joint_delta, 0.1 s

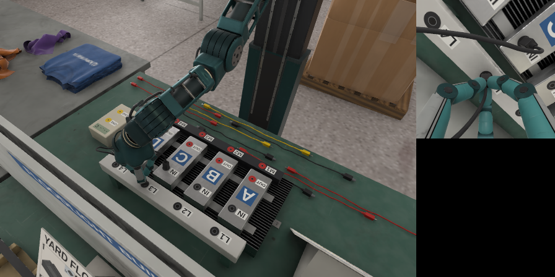R joints -2 51 40 -39 -79 -105, 650 -52 170, -1 0 -100, -34 94 0, 2, tips 0 -8 153, 10 6 154, -7 4 151. Torso joints 810. Base. Camera 890 317 769, -56 -37 -74, -57 82 3

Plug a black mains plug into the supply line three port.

R501486533504490492540t500532476i461477462m534480468 B500500500
